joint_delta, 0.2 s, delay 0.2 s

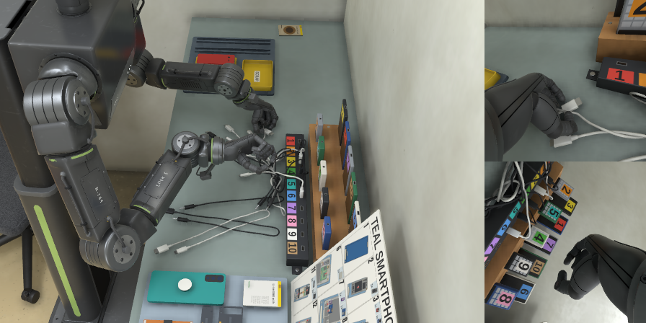R joints 14 24 -65 118 -62 -65 1, 465 -51 156, 85 -51 -14, 53 83 17, 5, tips 15 27 91, 15 52 92, 5 36 62, -9 34 55, -18 33 50. L joints -10 20 -9 116 2 -72 77, 436 231 1, 19 -40 -89, -64 -74 20, 11, tips 14 -23 90, 15 -56 91, 6 -36 62, -9 -34 55, -18 -33 50. Torso joints 791. Base. Camera 492 -991 1109, -7 70 -71, 99 11 0

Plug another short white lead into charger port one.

R500500500500500500500499t500500500i500499500m499500500r500500500l500500500 L499500500498500501500493t500495500i500504500m500500500r500500500l500500499 B500500500
